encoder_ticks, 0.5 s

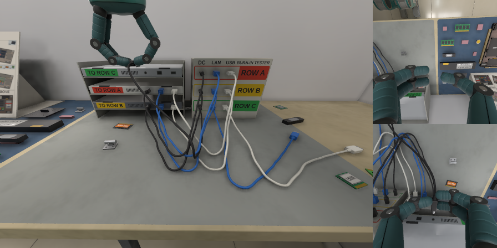R joints 123 21 -81 74 99 -86 -18, 488 115 170, 9 0 -100, -13 99 -1, 5, tips 0 -13 129, 12 9 129, -12 10 131. L joints 89 105 -48 120 109 -93 -54, 399 360 243, 9 -1 -100, 10 100 0, 19, tips 0 19 129, 12 -18 131, -12 -17 130. Torso joints 429. Base. Head 0 29. Camera 193 0 190, 88 0 -48, 0 -100 0
3452,2286,1125,2888,3175,1069,1838,5,0,-13,129,12,9,129,-12,10,131,3056,3242,1498,3409,3293,985,1435,19,0,19,129,12,-18,131,-12,-17,130,429,0,0,2048,2047,2374

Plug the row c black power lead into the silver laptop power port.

3421,2258,1109,2824,3144,1095,1797,0,0,-4,124,12,5,127,-12,0,126,3056,3242,1498,3409,3293,986,1434,20,0,20,130,12,-18,131,-12,-17,130,429,0,0,2048,2049,2374
